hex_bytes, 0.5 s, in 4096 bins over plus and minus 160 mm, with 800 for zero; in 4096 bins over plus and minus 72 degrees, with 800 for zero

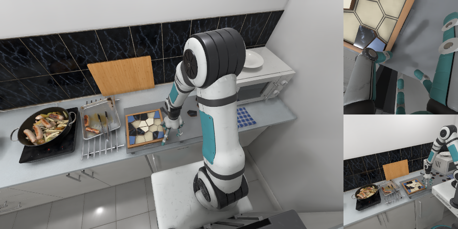R 8 775 443, -1 100 0, 98 1 -21, 71, tips 0 -43 147, 112 -37 129, 26 35 147, -26 35 147, -111 -36 131. Base. Camera 898, 0 81 59, 100 0 0

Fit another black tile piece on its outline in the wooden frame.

A85D987E07F980769A8DB800800800800800800800800800800800800800800800800800800
